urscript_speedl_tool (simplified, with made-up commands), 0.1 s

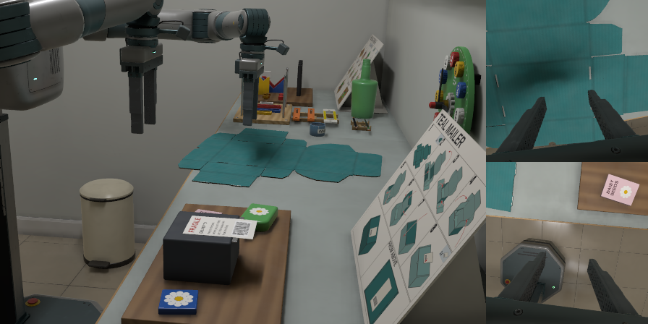R -204 304 1236, -1 100 1, -17 1 -98, 72. L 29 372 1602, -1 100 -1, -18 -1 -98, 72. Base. Camera 1332, 1 30 95, 100 -3 0

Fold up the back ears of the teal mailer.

right: speedl(in_tool([0.175, -0.204, 0.080, 0.02, -0.01, 0.04]), a=5)
right: rq_move(112)
left: speedl(in_tool([0.076, -0.160, 0.027, -0.04, 0.02, 0.05]), a=5)
left: rq_move(112)
set_base([0.000, 0.000, 0.00])
